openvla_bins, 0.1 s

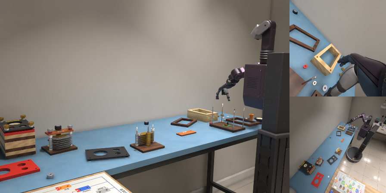R 547 16 1841, 4 98 18, -61 -12 79, 81, tips 13 -9 104, 19 88 104, 5 85 106, -8 34 56, -18 32 50. Base. Camera 455, 1 -99 -15

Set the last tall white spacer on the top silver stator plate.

128 128 128 128 128 128 255 128 128 128 128 128 128 128 127 128 128 128 128 128 128 128 128 128 128
